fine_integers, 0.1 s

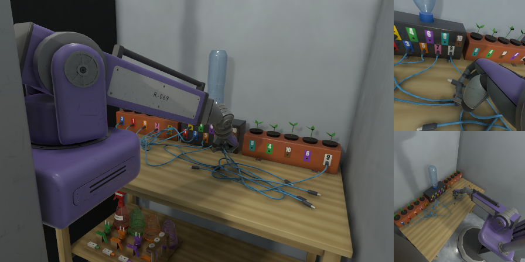R 627 -134 64, 16 40 -90, 89 -45 -4, 0, tips 17 36 105, 19 57 103, 7 32 71, -8 28 65, -17 31 57. Base. Camera -304 -407 444, 89 35 -30, 38 -92 5
62728,-13386,6411,-24199,-14727,-5154,0,1742,3636,10451,1932,5655,10339,679,3164,7104,-824,2807,6533,-1670,3079,5653,0,0,0

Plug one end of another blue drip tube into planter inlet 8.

64014,-15282,6548,-26094,-12086,-5563,0,2156,6212,8371,2504,3383,8189,678,3245,6950,-832,2796,6372,-1630,3086,5724,3,3,-1
